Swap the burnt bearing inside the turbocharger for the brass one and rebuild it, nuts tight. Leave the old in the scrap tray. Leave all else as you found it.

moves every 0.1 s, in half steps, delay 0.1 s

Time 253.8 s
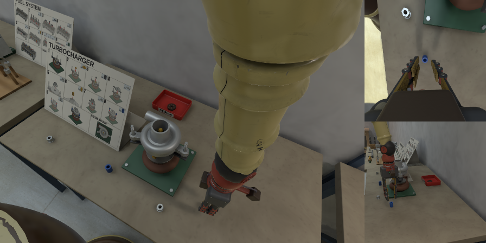C551 R535651292500600500530500595036e500484274

R497506499
R497518499
R499528498
R499530498
R499526498
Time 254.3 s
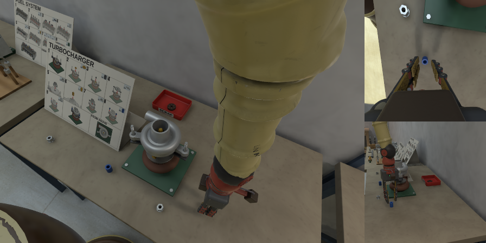C551 R535655292499600500530500595036e502487274

R496518497
R496510497
R497506499500500500464
hold
R499500498
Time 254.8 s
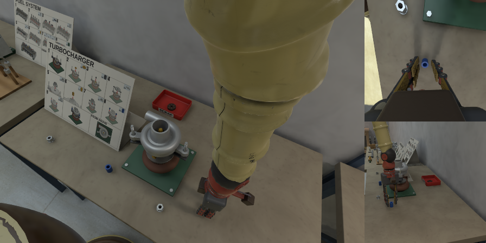C551 R535660292499600500530500595036e504492275

hold
hold
hold
hold
hold
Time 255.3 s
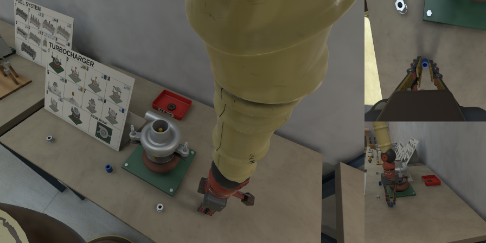C551 R535661292499600500530500595019e504493275

hold
R497484499
R497464499
R496436502
R494412505
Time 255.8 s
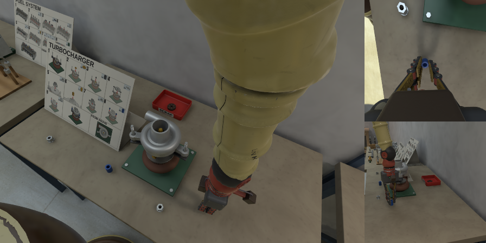C551 R535656292500600500530500595018e503490275

R488398517500500500500
R479396529
R472400541
R469406549
R465410556
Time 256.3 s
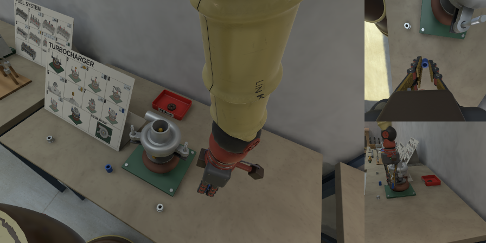C551 R530631300501600500530500595018e491470274

R460414558
R458418564
R457424565
R460440558
R467454550
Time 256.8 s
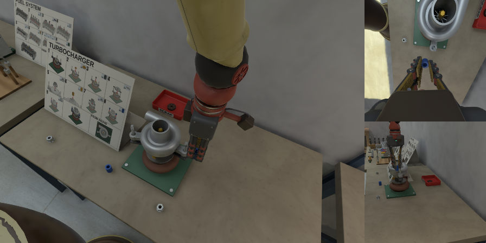C551 R520610316501600500530500595018e475456276

R475472535
R483482524
R488492515
R492496511
R496500504
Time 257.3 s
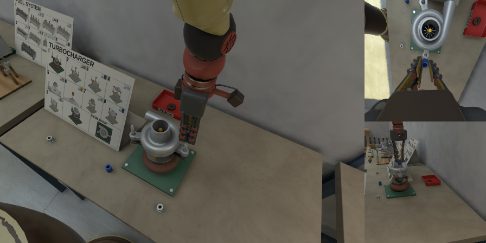C551 R515605324500600500530501595018e470453278

R496500502
R497500499
hold
hold
hold
R496510497
